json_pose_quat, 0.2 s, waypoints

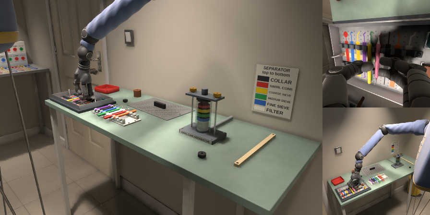R 786 -33 884, 21 27 -94, -57 -75 -34, 12, tips 0 -18 159, 15 16 160, -15 16 159. Base. Camera -481 -652 1267, 94 12 -32, 13 -99 0
{"arm": {"position": [0.786, -0.033, 0.884], "rotation": [0.165, -0.933, 0.314, -0.057], "gripper": 0.012, "thumb": [0.000, -0.018, 0.159], "index": [0.015, 0.016, 0.160], "middle": [-0.015, 0.016, 0.159]}, "base": [0.000, 0.000, 0.000]}

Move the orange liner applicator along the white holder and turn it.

{"arm": {"position": [0.777, -0.047, 0.906], "rotation": [0.145, -0.911, 0.382, -0.063], "middle": [-0.015, 0.017, 0.160]}, "base": [0.000, 0.000, 0.001]}
